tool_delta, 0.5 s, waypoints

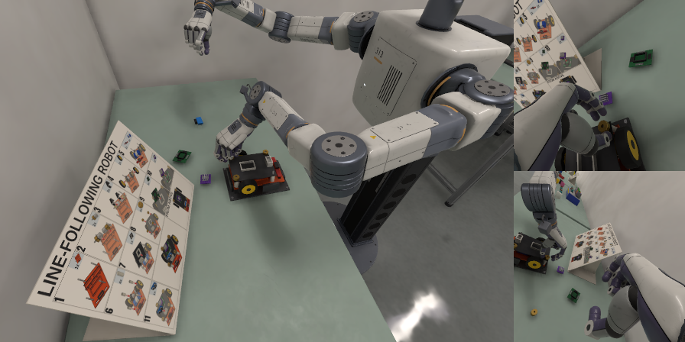R -163 370 856, -4 94 -34, -12 -34 -93, 27, tips 17 18 106, 16 76 107, 6 44 74, -10 40 66, -22 39 59. L -63 571 594, 0 100 1, 90 0 43, 25, tips 15 -27 124, 23 -67 125, 7 -67 125, -10 -40 66, -21 -39 60. Base. Camera 657, 3 73 68, 100 -4 0

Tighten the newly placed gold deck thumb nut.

R500500501t500500500m500500500r500500500l501500500 L500501500501500374500t500500500i500500500m500500500r500500500l500500500 B500500500
